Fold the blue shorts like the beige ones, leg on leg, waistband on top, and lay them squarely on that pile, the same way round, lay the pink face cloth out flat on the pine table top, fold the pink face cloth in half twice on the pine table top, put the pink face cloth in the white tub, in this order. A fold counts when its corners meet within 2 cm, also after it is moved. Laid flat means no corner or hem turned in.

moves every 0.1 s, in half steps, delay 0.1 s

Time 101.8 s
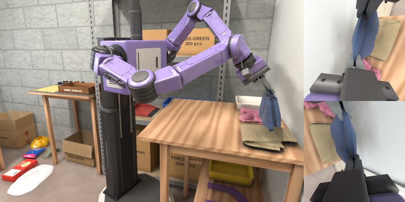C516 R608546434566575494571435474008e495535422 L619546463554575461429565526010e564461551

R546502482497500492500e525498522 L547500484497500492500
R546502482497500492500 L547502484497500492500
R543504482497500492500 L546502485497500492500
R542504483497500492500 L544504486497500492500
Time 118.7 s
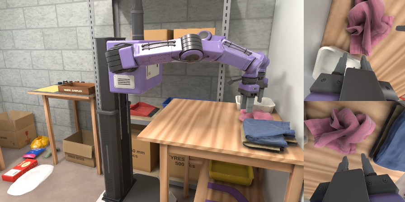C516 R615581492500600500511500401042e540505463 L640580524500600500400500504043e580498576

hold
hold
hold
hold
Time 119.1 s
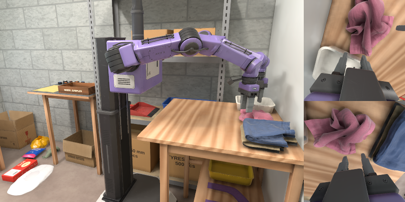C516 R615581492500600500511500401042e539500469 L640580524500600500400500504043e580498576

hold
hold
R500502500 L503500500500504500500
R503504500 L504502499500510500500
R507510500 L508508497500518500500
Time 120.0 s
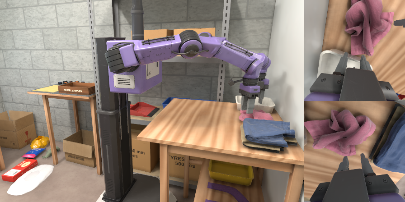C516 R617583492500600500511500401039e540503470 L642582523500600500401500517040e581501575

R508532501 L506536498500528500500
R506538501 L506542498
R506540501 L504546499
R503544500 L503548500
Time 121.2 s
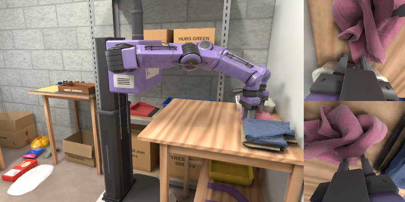C516 R618596492501600500511500401039e541515473 L644597523500600500406500534039e582512571

R500508503507500503500 L498508501503502508500
R499508506514500502494 L494506502505502514494
R499506508 L492506503505500514500
R498506511508500501490 L491506504502500510489
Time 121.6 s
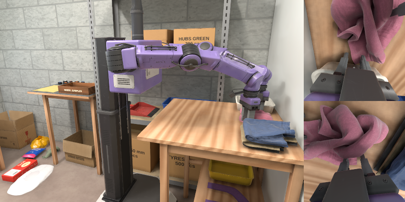C516 R618597493500600504511504401032e541516472 L643597523496600502406496535033e581514569

R498504511 L491504504501500504500
R498504511501498502494 L490504502501500502494
R498504511 L491504504
R498504511501500502494 L491504504500500500494
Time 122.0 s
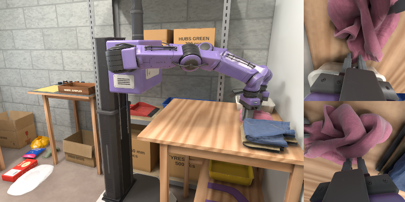C516 R618597494500600507511507401021e541516472 L642597524493600502406493535021e581515569

R498504514 L488504504
R498504514 L486504505
R499504513500500500500
L492504503
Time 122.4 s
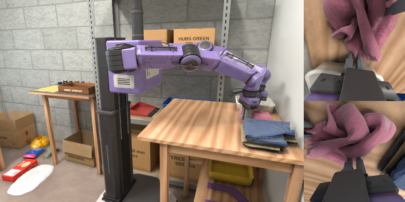C516 R618597496499600507511507401015e541516473 L640597524494600502406493535014e582513571

hold
R500504503500500500493 L498504501500500500493
R500504503500500500493 L498504501500500500493
hold
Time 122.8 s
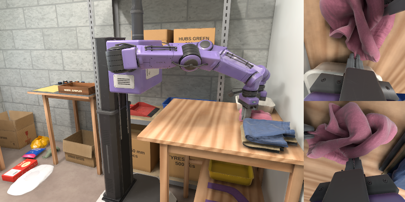C516 R618597497500600507511507401006e541516473 L639597524494600502406493535006e582512572

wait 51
R498502501 L501502502
R498498501 L500498500
R498492501 L500490500
R497484500 L497484500e503494508
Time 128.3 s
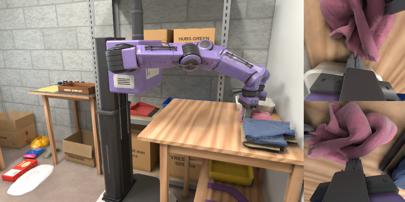C516 R618597497500600507511507401006e541515473 L639597524494600502407493535006e582511572

R498474497 L497474500
R497468495 L494468499
R497462495 L495462496
R495460493 L492460496
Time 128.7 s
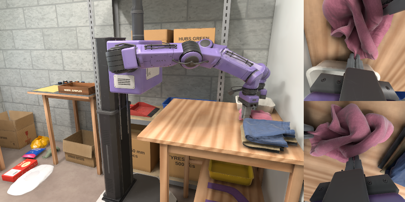C516 R617594496500600507511507401006e541512472 L639594524494600502406493535006e582510573

R495458493498504501500 L493458497500494500500
R493458493498508501500 L492458499500486500500
R493456490498512501500 L490456500500480500500
R492458489498514501500 L489458498502476499500
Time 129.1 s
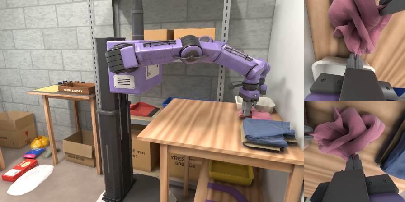C516 R617587495499600506509506401006e540505470 L638587524494600502405493531006e581504575

R492458486498516501500 L487458499502474499500
R491458487498518501500 L487458499502472499500
R490460485498518501500 L488460501500470500500
R491460487497518500500 L487460502500470500500
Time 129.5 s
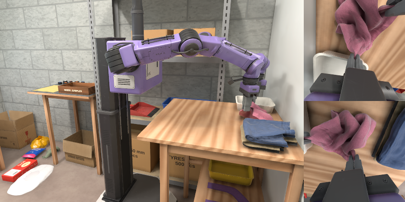C516 R616580493500600505500505400006e539499468 L636580523494600502402494518006e580498577

R491460487497516500500 L487460502502466499500
R491462487497516500500 L487462502502462499500
R491462487498516501500 L485462503500458497500
R491462487498516501500 L485462503500456497500e489464515
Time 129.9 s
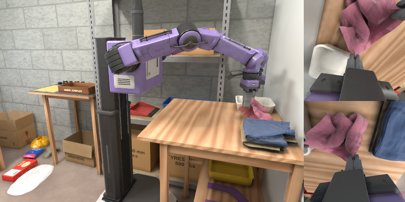C516 R614575491500600504492504400006e537494467 L634575524495600501400494502006e579494578

R491462487498514501500 L486462505500456497500
R492462489497514502500 L486464505500454497500
R492464489496514501500 L485464506502454499500
R492466489497514500500 L486464508502454499500
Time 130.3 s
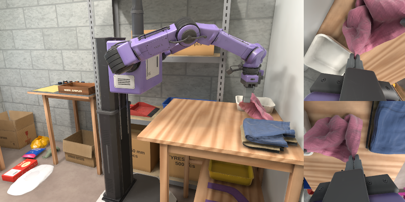C516 R613569489500600503484503401006e535490466 L632569524496600500402496479006e577488580

R492464489497514500500 L484464509502454499500
R491464487498514501500 L484464509500454497500
R492464489498514501500 L484464509500454497500
R492466489498514501500 L484466509500454497500
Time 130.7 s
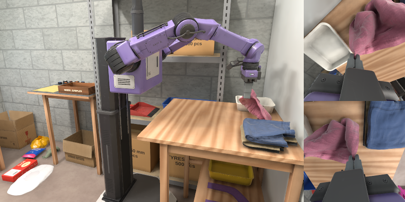C516 R612563488500600502477502403006e534486466 L630563525497600500411497455006e574482581

R493468490497514500500 L485468510500456497500
R493472490497512500500 L485470510502460499500
R493474490498510501500 L487474509502464499500e484474509
R494478492498508501500 L490478510502470499500
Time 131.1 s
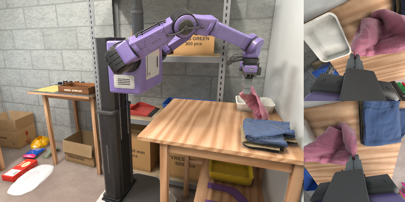C516 R611558486500600500470501405006e532482466 L628558527499600500424499435006e571476582

R495484493500508500500 L492484506502478499500
R498490497 L495490506500484500500
R499494498
hold
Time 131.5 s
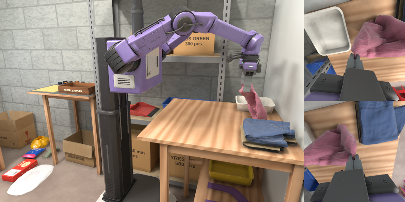C516 R610555485500600500466500406006e531480466 L626556528500600500434500425006e569473583

L498498501500498500500
hold
hold
hold
B496500500
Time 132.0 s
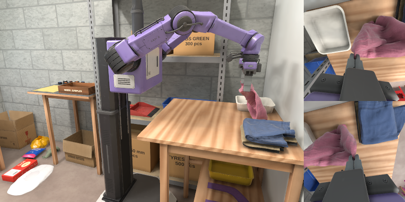C516 R610555485500600500465500406006e531480466 L626555528499600500435500424006e569473583

B484500500
B468500500
B454500500
R486490505 B446500501
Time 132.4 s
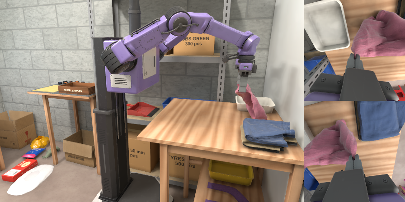C516 R603556487499600501465500406006e525480468 L619556531499600500435499424006e563473585

B446500501
B455500501
B469500500
L511508495
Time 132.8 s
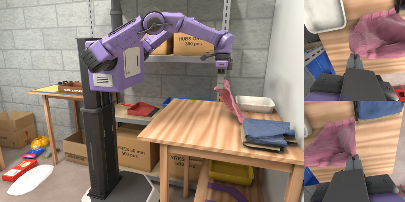C516 R581554496501600500465500406006e505480475 L597554539500600500435500424006e543473593

hold
hold
hold
hold
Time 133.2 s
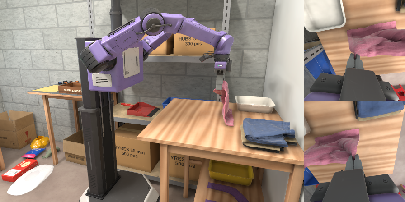C516 R582556495500600500465500406006e502480476 L598556539499600500435500424006e540473594

hold
hold
hold
hold
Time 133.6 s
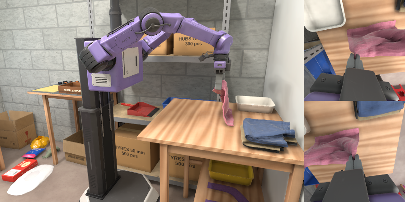C516 R581555496500600500465500406006e502480476 L597555539499600500435500424006e540473594

hold
hold
hold
hold
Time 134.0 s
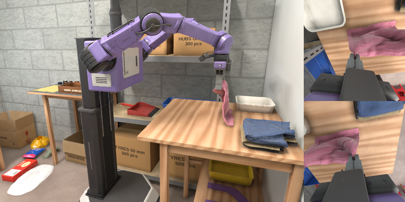C516 R581555496500600500465500406006e502480476 L597555539499600500435500424006e540473594

hold
hold
hold
R499490498 L500490500
R499480496 L499480498500498500500
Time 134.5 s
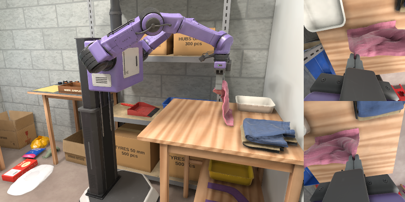C516 R581555496500600500465500406006e502480476 L597555539499600500435500424006e540473594

R498464490 L498462494500496500500
R494450485 L496450491500494500500
R491440477 L495440482500494500500
R490436468 L493436476500492497500
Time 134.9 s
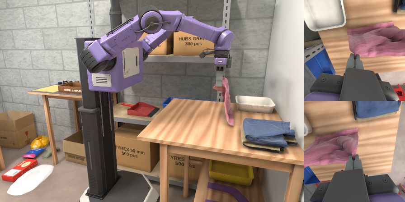C516 R581550494500600500465500406006e501478476 L597550538499600500437500422006e539471593

R487440458 L491440467
R484446450 L488446459500494500500
R481452438 L486452449500494500500
R477456426 L482458439500494500500
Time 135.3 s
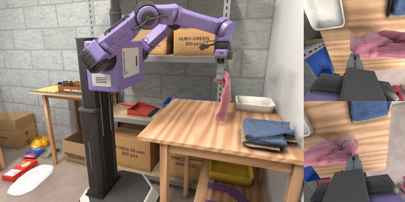C516 R579541488500600500465501406006e498474473 L596541533500600500440500420006e536469590

R475464420 L479464432500494500500
R474470418 L476470428500494500500
R475480430 L481478438
R481486445 L485486452
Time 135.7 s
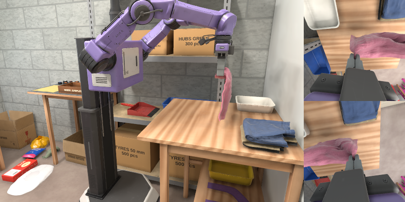C516 R575535476501600500465501406006e493470467 L593535523500600500442500418006e535468583

R489492466 L489492471
L495498486
hold
hold
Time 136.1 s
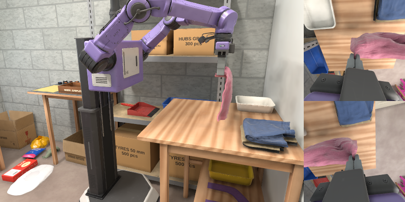C516 R574534470500600500465500406006e490468463 L591534518500600500443500418006e534469578

hold
hold
hold
hold
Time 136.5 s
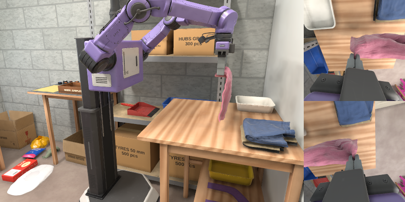C516 R574534470500600500465500406006e490468463 L591534518500600500443500418006e534469578

hold
hold
hold
hold
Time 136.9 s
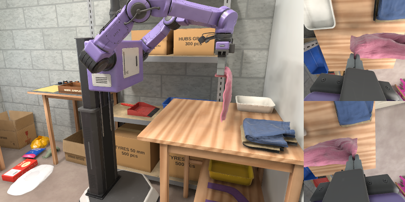C516 R574534470500600500465500406006e490468463 L591534518500600500443500418006e534469578

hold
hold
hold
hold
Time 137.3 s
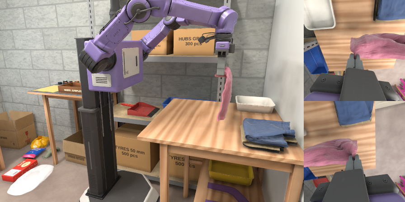C516 R574534470500600500465500406006e490468463 L591534518500600500443500418006e534469578

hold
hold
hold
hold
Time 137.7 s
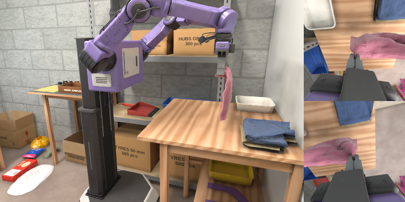C516 R574534470500600500465500406006e490468463 L591534518500600500443500418006e534469578

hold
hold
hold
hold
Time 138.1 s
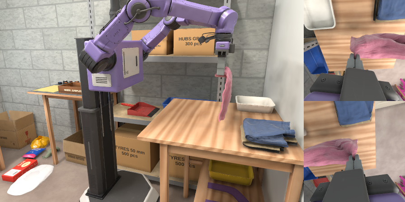C516 R574534470500600500465500406006e490468463 L591534518500600500443500418006e534469578

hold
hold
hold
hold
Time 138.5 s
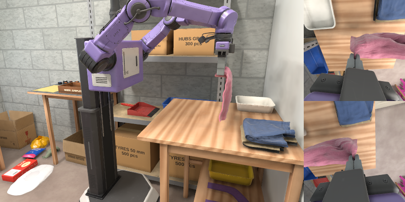C516 R574534470500600500465500406006e490468463 L591534518500600500443500418006e534469578

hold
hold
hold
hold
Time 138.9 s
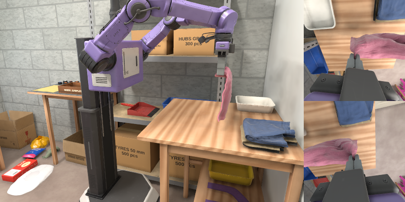C516 R574534470500600500465500406006e490468463 L591534518500600500443500418006e534469578

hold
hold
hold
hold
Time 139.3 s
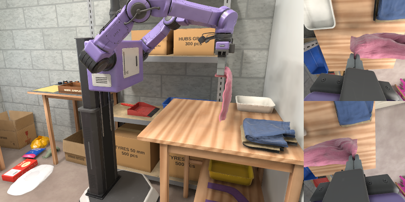C516 R574534470500600500465500406006e490468463 L591534518500600500443500418006e534469578

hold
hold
R498506501 L498504501
R498512501 L498512501
R496522501e500504490 L497522502
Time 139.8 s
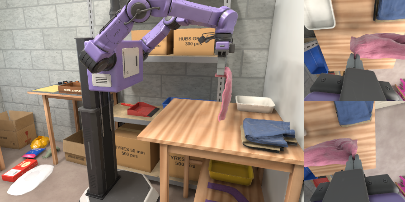C516 R574534470500600500465500406006e490468463 L591534518500600500443500418006e534469578

R494532502 L494532502e506504508
R490542502 L491542504e508504511
R485552503 L485552506
R479558508 L479558508
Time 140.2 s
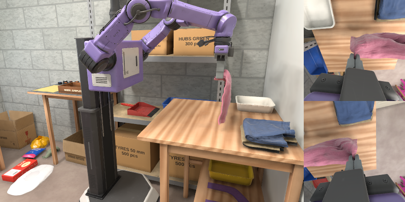C516 R573538470500600500465500406006e490469462 L591538518500600500443500418006e534470579

R473564510 L474562511
R466564511 L468564513
R462562515 L463562517
R455560517 L455560520
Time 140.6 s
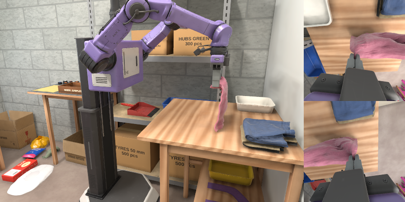C516 R569548471500600500465500406006e489468460 L587548520500600500443500418006e535469581

R448558520 L449558521
R443556520 L445554522
R441554520 L442554522
R441554520e484488494 L443552523
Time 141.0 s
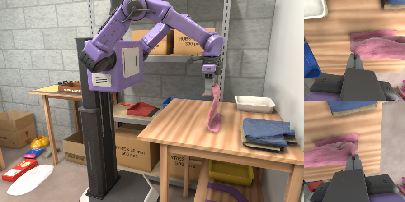C516 R562557474500600500465500406006e487466460 L580557522500600500443500418006e533467583

R442552522e487490495 L443554523
R442552522 L443554523
R442552522 L443552523
R442552522 L443552523e493494505
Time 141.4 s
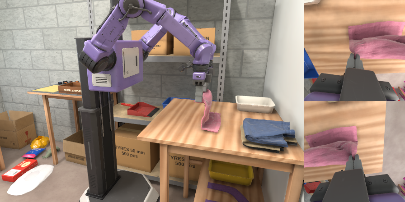C516 R552566478500600500465500406006e484464459 L570566526500600500443500418006e531464585

R442550522 L440550523
R442550522 L440550523
R442550522 L441550524
R442550522 L441550524
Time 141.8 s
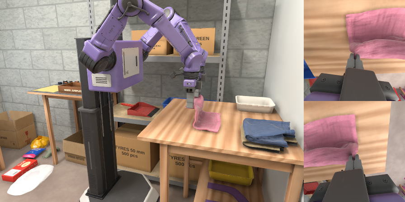C516 R544573481500600500465500406006e484463461 L562573529500600500443500418006e530464585

R440550523 L441550524
R440550523 L440550523
R437548522 L440548523
R437546522 L438546524
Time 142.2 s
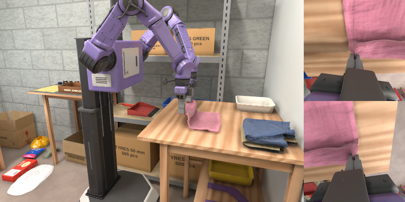C516 R535581484500600500465500406006e484462464 L553581533500600500443500418006e529463582

R437544522 L440544525
R436542523 L438542527
R436540523e509498533 L438538527
R437534522e507498534 L438534524
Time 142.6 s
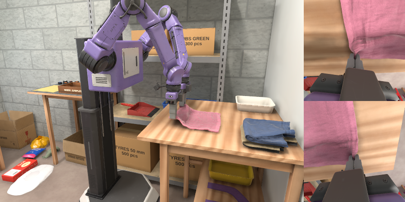C516 R525588487500600500465500406006e485462469 L543588536500600500443500418006e526462578

R442530522e507498534 L443528523
R449524519 L449524519
R459520514 L460522516
R469516512 L469518512
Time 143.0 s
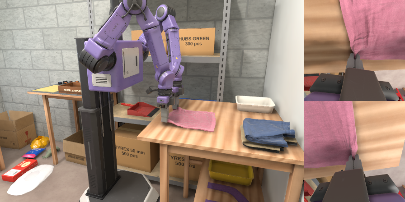C516 R516594491500600500465500406006e486462475 L534593540500600500443500418006e523462572

R479514508 L479514508
L486508505
hold
hold
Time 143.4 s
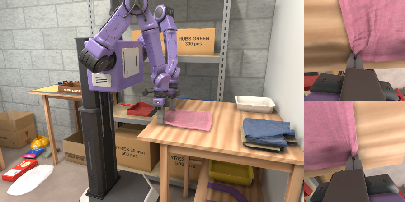C516 R512596492500600500465500406006e487462478 L530596541500600500443500418006e521462569

hold
hold
R498500497500500500510 L503500505500500500510
R496500491500500500520 L506500508500500500520
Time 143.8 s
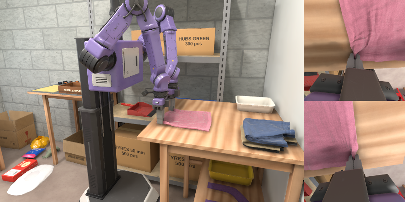C516 R512596492500600500465500406011e487462478 L530596542500600500443500418007e521462569

R495500486 L509500513
R493500483500500500510 L509500513500500500510
R493500483 L510500515
R494498485 L509498513
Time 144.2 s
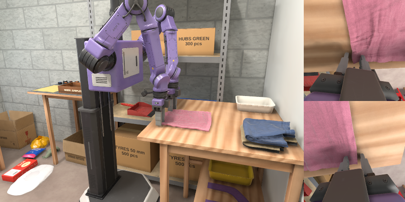C516 R511596490500600500465500406036e487462477 L531596543500600500443500418036e521462570

R495496486 L509496513
R496494488 L507494510
R497496492
hold
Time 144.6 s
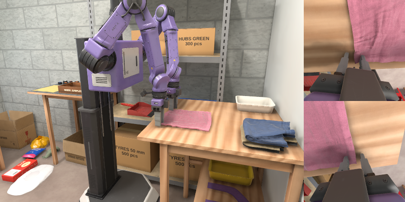C516 R510596488500600500465500406036e486461476 L532595545500600500443500418036e522462572

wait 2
R500498500500498500500 L500498500
R500494500500496500500 L500496500500504500500
R500490500500490500500 L500490500500508500500
R500486500500486500500 L498486501500512500500e505494521
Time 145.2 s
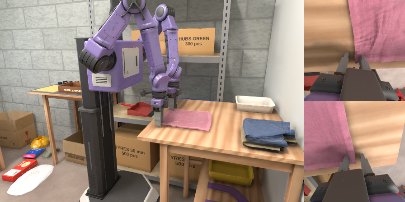C516 R510595488500600500466500406036e486461475 L533595545500600500442500418036e522461572

R500482500500480500500 L497482500500516500500
R500478500500476500500 L496478501500520500500
R500476500500472500500 L497476500500524500500
R498476501500470500500 L497476502500526500500
